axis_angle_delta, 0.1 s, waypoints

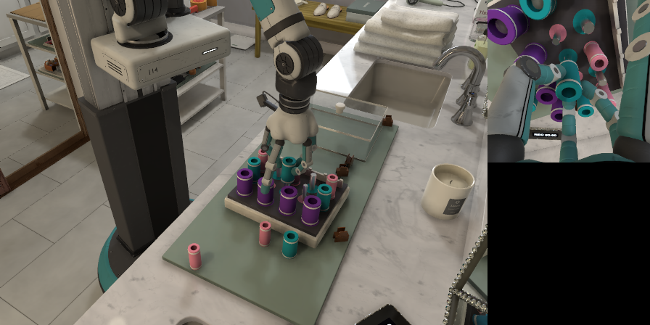R 556 30 134, -1 2 -100, 88 48 0, 24, tips 0 -19 145, 100 -33 140, 12 16 146, -11 16 145, -89 -29 145. Base. Camera 970 -501 672, -57 54 -62, 69 73 0

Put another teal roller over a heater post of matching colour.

position: 0.1 0.0 -1.7; rotation: -0.90 -0.44 -0.02 1.0; gripper: 0.9; thumb: 0.0 1.4 -0.8; index: 0.0 0.0 0.0; middle: -0.8 -1.2 -0.7; ring: 0.8 -0.9 -0.6; little: 0.0 0.0 0.0
base: 0.1 0.0 0.0
